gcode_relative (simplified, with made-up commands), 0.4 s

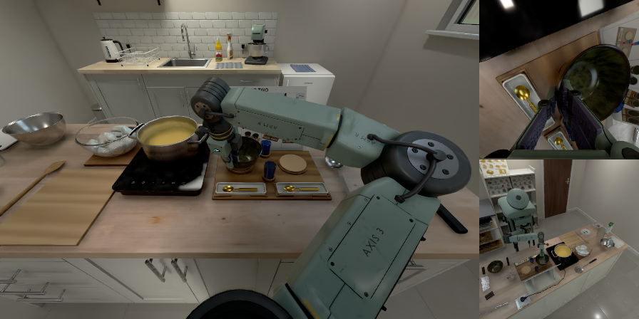R 674 27 84, 29 -13 -95, 87 -39 31, 8. Base. Head 0 40. Camera 241 0 459, 77 0 -64, 0 -100 0

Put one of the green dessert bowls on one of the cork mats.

G91 G1 X0.2 Y-0.1 Z-1.1 A-0.1 B0.4 C0.0 S23.9
